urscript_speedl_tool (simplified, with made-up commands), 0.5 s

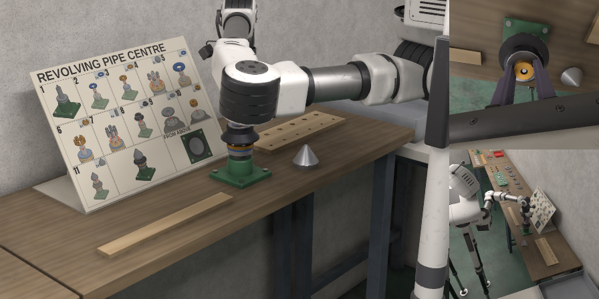R 24 525 1510, 0 100 1, 35 -1 94, 26. Base. Camera 1524, -1 37 93, 100 2 0

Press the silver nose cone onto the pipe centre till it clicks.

speedl(in_tool([0.000, 0.000, 0.000, 0.00, 0.00, -0.01]), a=5)
rq_move(86)
set_base([0.000, 0.000, 0.000])
